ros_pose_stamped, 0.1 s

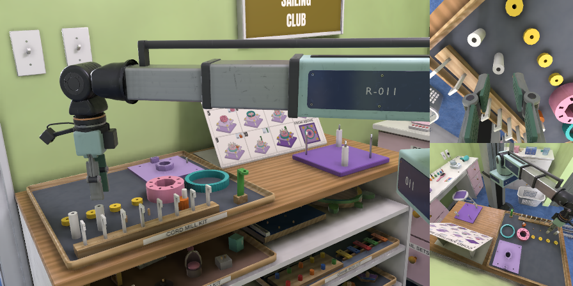R 745 -181 98, 0 -1 -100, 0 -100 1, 32. Base. Camera 471 619 421, 3 -96 -28, -100 -2 -5
pose: {position: {x: 0.7453, y: -0.1809, z: 0.0980}, orientation: {x: 1.000, y: 0.000, z: 0.000, w: 0.003}}
gripper: {position: 0.0316}
base: {forward: 0.0000, left: 0.0000, turn_left: 0.000}

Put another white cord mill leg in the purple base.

pose: {position: {x: 0.7510, y: -0.1769, z: 0.0884}, orientation: {x: 1.000, y: 0.000, z: 0.002, w: 0.001}}
